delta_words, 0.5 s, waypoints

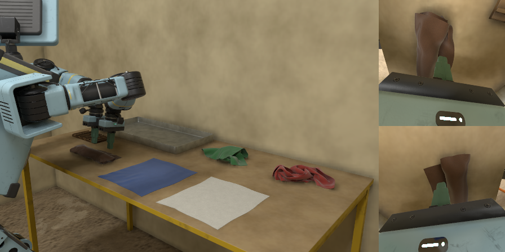R -358 511 1554, -10 99 -12, -64 -15 -75, 0. L -449 509 1630, -9 99 -12, 64 15 75, 0. Base. Camera 1366, 0 26 97, 100 -1 0

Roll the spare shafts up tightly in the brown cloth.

R down 16 near 1 L left 1 down 17 near 1
